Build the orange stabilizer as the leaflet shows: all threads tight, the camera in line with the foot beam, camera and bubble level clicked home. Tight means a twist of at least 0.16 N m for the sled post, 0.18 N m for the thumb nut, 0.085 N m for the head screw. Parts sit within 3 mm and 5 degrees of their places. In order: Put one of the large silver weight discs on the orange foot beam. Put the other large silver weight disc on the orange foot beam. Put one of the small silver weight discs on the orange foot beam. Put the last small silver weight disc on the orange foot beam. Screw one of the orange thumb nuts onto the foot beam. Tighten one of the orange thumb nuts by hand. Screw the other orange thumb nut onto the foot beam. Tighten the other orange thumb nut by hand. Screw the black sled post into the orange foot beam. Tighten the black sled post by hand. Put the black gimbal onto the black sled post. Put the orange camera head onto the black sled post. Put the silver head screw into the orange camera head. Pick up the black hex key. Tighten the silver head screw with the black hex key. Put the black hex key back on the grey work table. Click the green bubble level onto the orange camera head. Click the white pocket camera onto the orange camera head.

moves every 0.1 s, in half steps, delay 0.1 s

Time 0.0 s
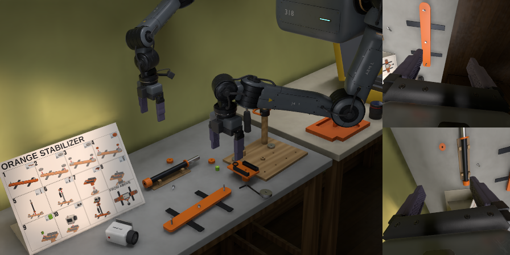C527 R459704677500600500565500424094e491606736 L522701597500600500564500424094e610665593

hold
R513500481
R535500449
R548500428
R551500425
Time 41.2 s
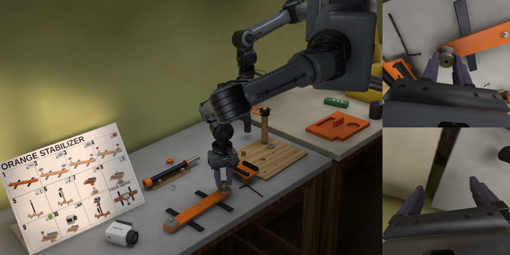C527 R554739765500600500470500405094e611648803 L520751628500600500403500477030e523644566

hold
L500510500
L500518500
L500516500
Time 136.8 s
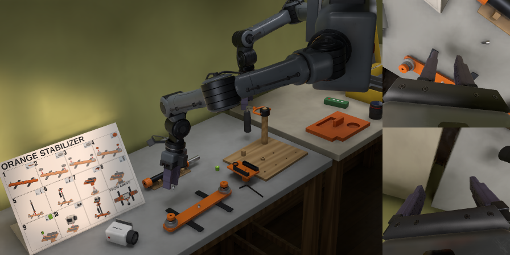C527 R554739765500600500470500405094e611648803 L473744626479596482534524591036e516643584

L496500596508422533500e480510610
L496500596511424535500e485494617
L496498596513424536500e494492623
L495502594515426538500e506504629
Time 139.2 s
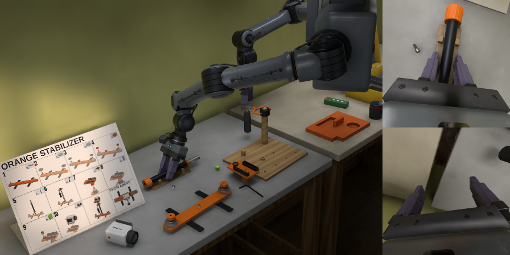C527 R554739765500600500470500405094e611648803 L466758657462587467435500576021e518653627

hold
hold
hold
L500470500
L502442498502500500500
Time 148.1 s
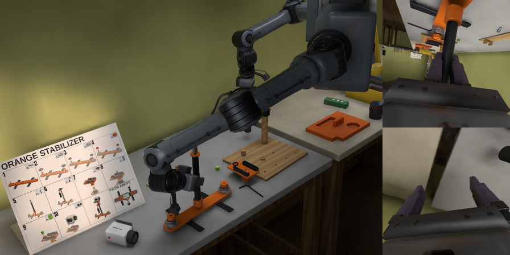C527 R554739765500600500470500405094e611648803 L498732608546550573415500553021e529646557

hold
L498498500
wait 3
L504500499
L506500499
hold
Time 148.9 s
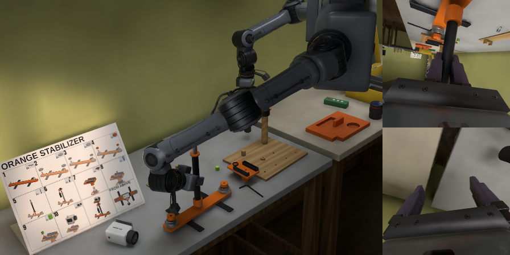C527 R554739765500600500470500405094e611648803 L498732608546550573415500553021e530646556

hold
hold
L500502500
L500506498
L500508500
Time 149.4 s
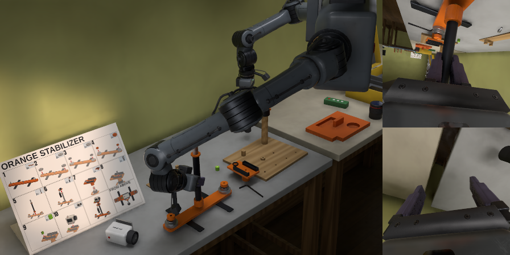C527 R554739765500600500470500405094e611648803 L499732608546550573415500553021e530646556

L500508500
hold
L502504500500500500500
hold
hold
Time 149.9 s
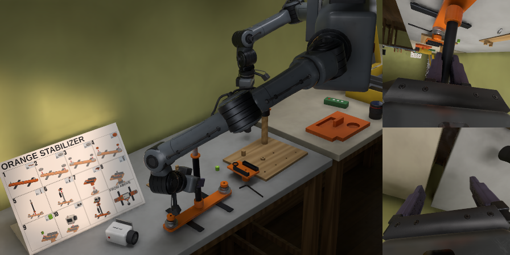C527 R554739765500600500470500405094e611648803 L499733608546550574415500553021e529646557

L502500500
L502496500
L500494500
hold
hold
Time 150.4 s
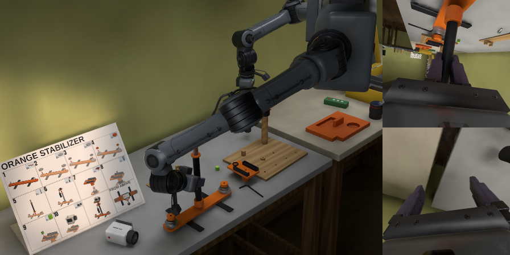C527 R554739765500600500470500405094e611648803 L499732608546550573415500553021e530646556

hold
L500498500
L500496500
hold
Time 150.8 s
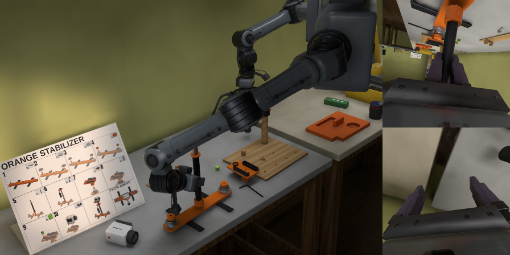C527 R554739765500600500470500405094e611648803 L499732608546550573415500553021e530646556

hold
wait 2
L502500502
hold
hold
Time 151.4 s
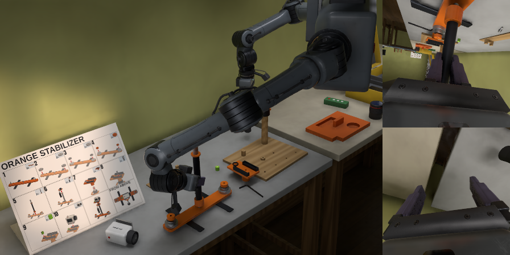C527 R554739765500600500470500405094e611648803 L499732608546550573415500553021e530646556

hold
hold
L498498500
hold
hold
L500500500
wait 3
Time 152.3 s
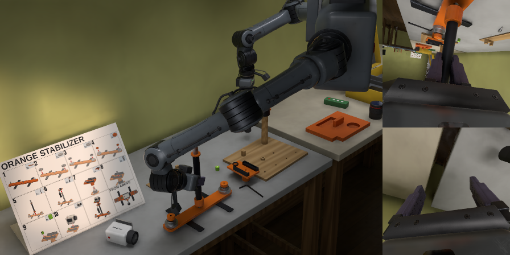C527 R554739765500600500470500405094e611648803 L499732608546550573415500553021e530646556

hold
L502500502
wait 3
L498502498
L500506498
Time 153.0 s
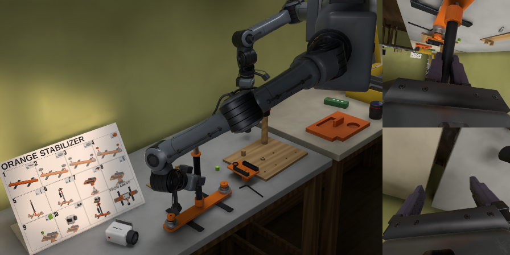C527 R554739765500600500470500405094e611648803 L499732608546550573415500553021e530646556

L500508500
L500508500
hold
hold
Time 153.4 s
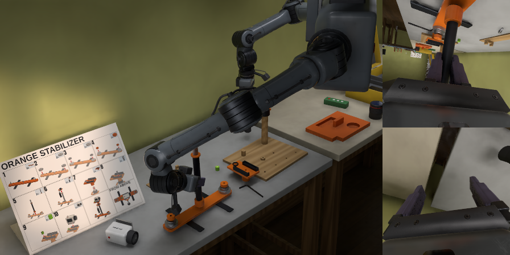C527 R554739764500600500470500405094e611648803 L499732608546549574415501553021e529646557

L502504502
L502502502
L500498500
L500496500
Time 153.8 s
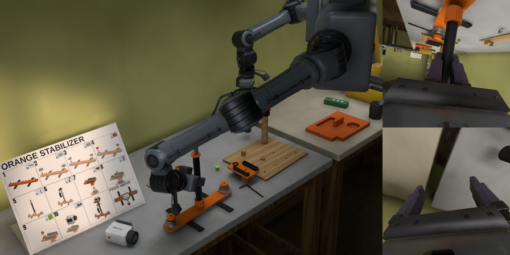C527 R554739765500600500470500405094e611648803 L499732608546550573415500553021e530646556

L500494500
hold
hold
hold
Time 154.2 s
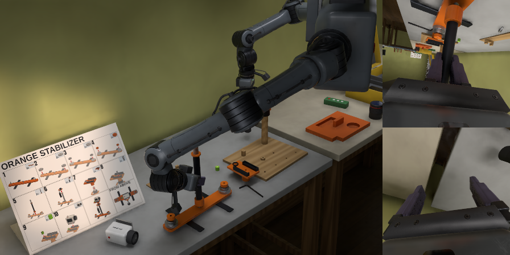C527 R554739765500600500470500405094e611648803 L499732608546550573415500553021e530646556

hold
hold
hold
L498500502
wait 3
L500502500
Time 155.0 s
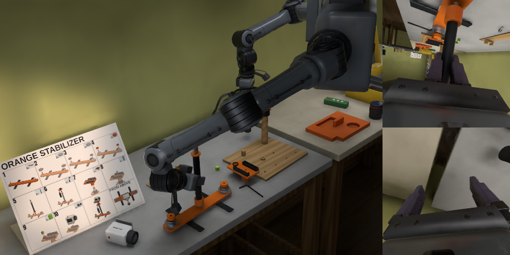C527 R554739765500600500470500405094e611648803 L499732609546550573415500553021e530646556

L500506500
L498508500
L498506500
L500508500
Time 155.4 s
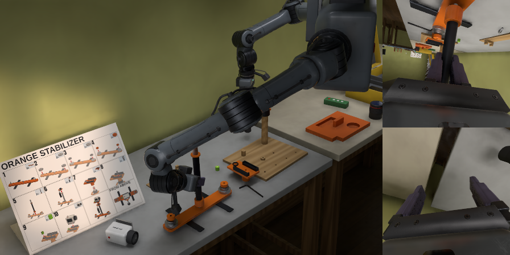C527 R554739765500600500470500405094e611648803 L499732609546549574415501553021e529647557

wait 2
L500504502
L500502502
L500498500
L500496500
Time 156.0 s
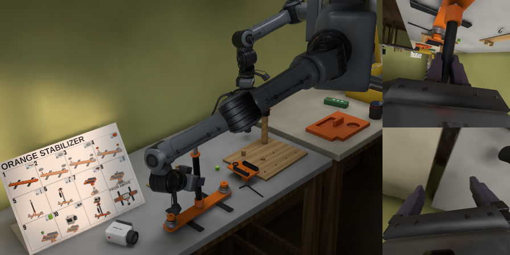C527 R554739765500600500470500405094e611648803 L499732609546550573415501553021e529646556

L500494500
hold
hold
L500500500
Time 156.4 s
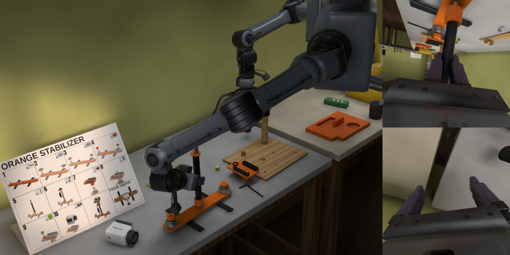C527 R554739765500600500470500405094e611648803 L499732609546550573415500553021e530646556

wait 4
L498500500
L496500501
hold
hold
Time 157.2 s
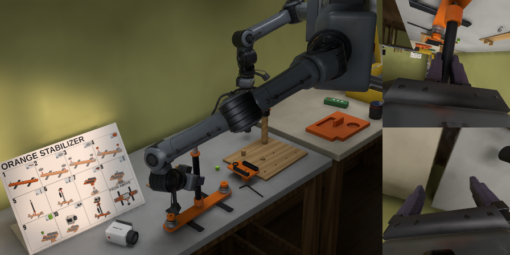C527 R554739765500600500470500405094e611648803 L498732609546550573415500553021e529646557

hold
L500502500
L500506500
L500508500
L500506500
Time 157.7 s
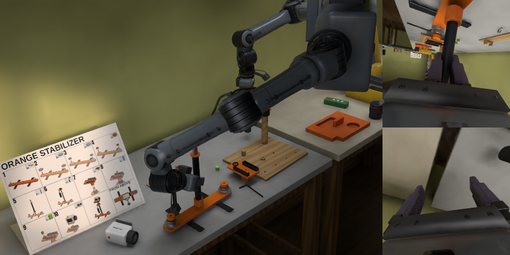C527 R554739765500600500470500405094e611648803 L498732609546550574415500553021e529647557

L500508500
hold
hold
L502504500
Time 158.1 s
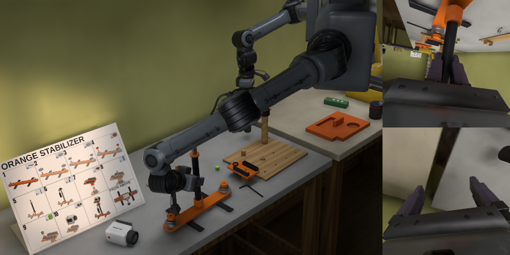C527 R554739765500600500470500405094e611648803 L498732609546549574415501553021e529647558

L502502500
L502498500
L500496500
L500494500
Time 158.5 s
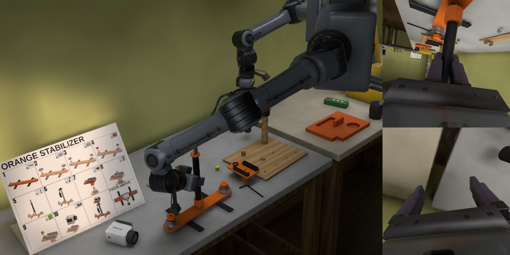C527 R554739765500600500470500405094e611648803 L498732609546550573415500553021e529646557

hold
hold
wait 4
L498500498
L496500499
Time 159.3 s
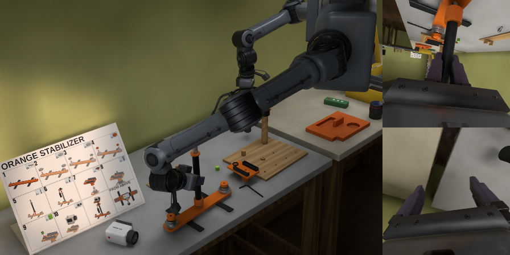C527 R554739765500600500470500405094e611648803 L498732609546550573415500553021e529646557

hold
hold
hold
L502500498
hold
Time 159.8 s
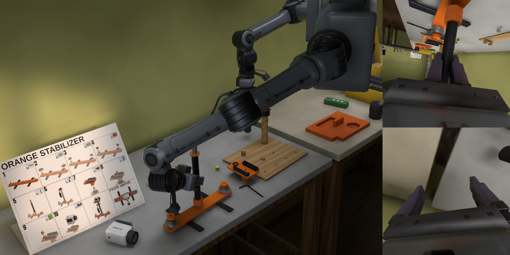C527 R554739765500600500470500405094e611648803 L498732609546550573415500553021e529646557

hold
hold
L500502500
L500506500
L500508500
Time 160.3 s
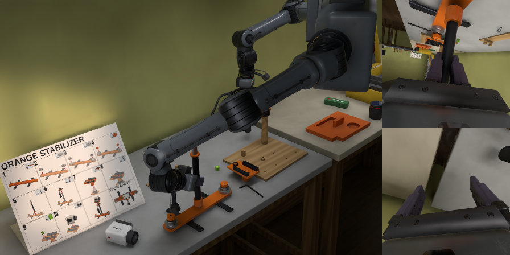C527 R554739765500600500470500405094e611648803 L498732609546550573415500553021e529646557

L500508500
L500508500
hold
hold
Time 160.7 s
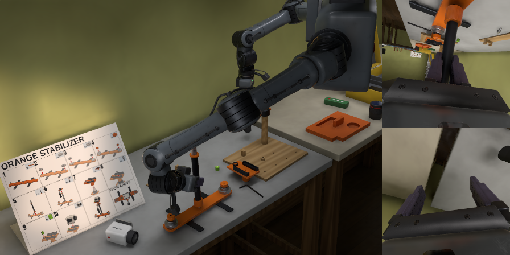C527 R554739765500600500470500405094e611648803 L498732608546549574415501553021e529647558

L502504500
L502502500
L500498500
L500496500
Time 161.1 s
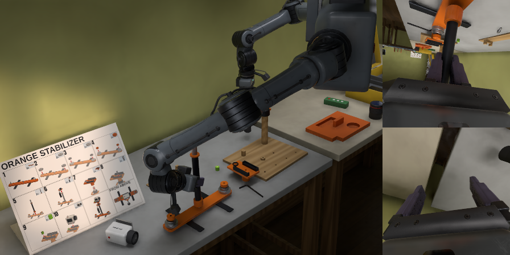C527 R554739765500600500470500405094e611648803 L498732608546550573415500553021e529646557

hold
L500496500
L500498500
hold
